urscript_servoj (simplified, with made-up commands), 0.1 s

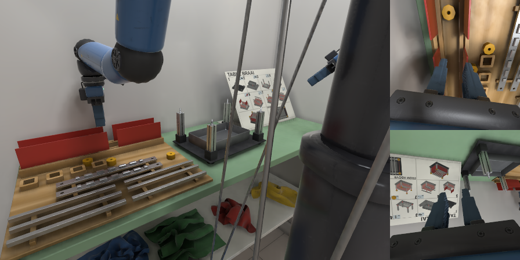R joints 47 2 109 48 -108 -78, 432 -361 252, 47 53 -70, -75 66 0, 26. L joints 29 14 85 0 -99 70, 465 428 133, 0 -1 -100, -99 -16 1, 30. Torso joints 845. Base. Camera -283 260 362, 91 -20 -35, -22 -98 0
right: servoj([0.8198, 0.0411, 1.9008, 0.8426, -1.8931, -1.3615])
right: rq_move(183)
left: servoj([0.5054, 0.2382, 1.4822, 0.0041, -1.7273, 1.2271])
left: rq_move(175)
set_torso([0.845])
set_base([0.000, 0.000, 0.0000])

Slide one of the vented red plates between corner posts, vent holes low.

left: servoj([0.5601, 0.3271, 1.3431, -0.0042, -1.6675, 1.3110])
set_base([0.000, 0.000, 0.0002])
